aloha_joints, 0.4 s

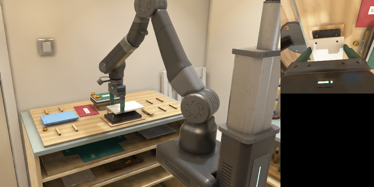R joints -24 39 92 0 49 114, 518 135 86, 0 0 -100, 100 1 0, 109. Torso joints 420. Base. Camera -579 654 550, 82 -49 -31, -51 -86 1
[-0.423, 0.688, 1.600, -0.001, 0.857, 1.989, 0.99, 0.420, 0.000, 0.000, 0.000]

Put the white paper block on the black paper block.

[-0.439, 0.694, 1.591, -0.001, 0.862, 2.013, 0.91, 0.420, 0.000, 0.000, 0.000]
